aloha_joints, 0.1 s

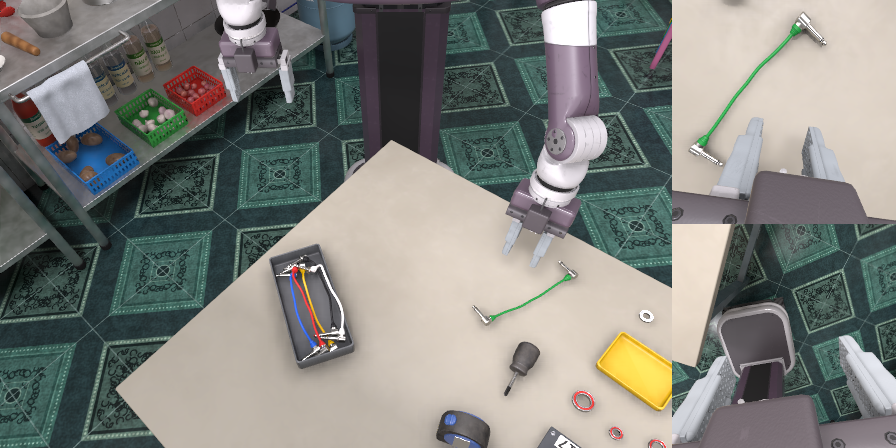R joints 5 8 44 100 0 28 -6, 386 -220 220, 0 0 -100, 0 -100 0, 94. L joints 12 60 41 35 21 35 -53, 603 262 71, 23 -16 -96, -41 -91 5, 37. Torso joints 816. Camera 1136 94 832, -59 -17 -79, -15 98 -9
[0.218, 1.044, 0.715, 0.604, 0.368, 0.614, -0.918, 0.40, 0.096, 0.141, 0.764, 1.752, 0.002, 0.484, -0.097, 1.00, 0.816]

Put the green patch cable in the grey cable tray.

[0.296, 1.127, 0.637, 0.548, 0.296, 0.696, -1.036, 0.44, 0.096, 0.141, 0.764, 1.752, 0.000, 0.484, -0.096, 1.00, 0.816]
